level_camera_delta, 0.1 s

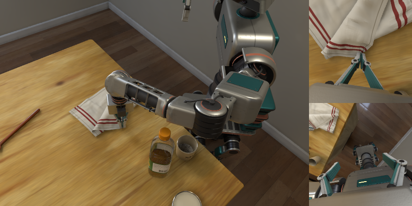R 162 519 939, 0 100 0, 9 0 100, 144. L -94 858 570, 0 100 1, 98 0 21, 2. Camera 877, 4 78 63, 100 -6 0

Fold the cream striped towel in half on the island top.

R499500499 L496498499499501501498
